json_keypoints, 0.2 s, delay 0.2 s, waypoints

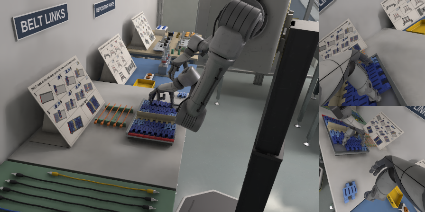R 453 -306 114, 0 0 -100, 64 77 0, 61, tips 12 12 134, 26 89 136, 7 89 135, -11 43 71. L 445 -66 56, 14 -3 -99, -95 -27 -13, 97, tips 9 6 133, 26 -107 136, 7 -106 136, -11 -47 60. Base. Camera -55 1087 729, 36 -80 -48, -90 -44 6
{"right": {"points": [452.7, -306.6, 234.2, 427.0, -337.3, 114.1, 478.5, -274.9, 114.4], "thumb": [12.2, 11.9, 134.4], "index": [26.1, 89.2, 135.6], "middle": [7.1, 88.9, 135.2], "ring": [-10.7, 43.4, 70.9]}, "left": {"points": [428.4, -62.0, 174.6, 389.9, -81.8, 48.4, 501.1, -50.0, 63.4], "thumb": [9.3, 6.5, 133.5], "index": [26.4, -106.9, 136.1], "middle": [7.2, -105.8, 135.5], "ring": [-10.9, -46.7, 60.3]}, "base": [0.0, 0.0, 0.000]}

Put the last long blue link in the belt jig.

{"right": {"points": [452.9, -306.5, 234.3, 427.0, -337.4, 114.1, 478.9, -274.5, 114.4], "thumb": [12.0, 11.7, 134.4], "index": [26.1, 89.4, 135.6], "middle": [7.1, 89.0, 135.2], "ring": [-10.8, 43.7, 70.2]}, "left": {"points": [429.3, -62.2, 175.2, 388.7, -82.1, 49.0, 502.7, -49.6, 63.8], "thumb": [9.2, 8.4, 133.2], "index": [26.4, -108.8, 136.2], "middle": [7.2, -107.7, 135.3], "ring": [-10.9, -46.8, 60.3]}, "base": [-0.3, 0.1, -0.001]}
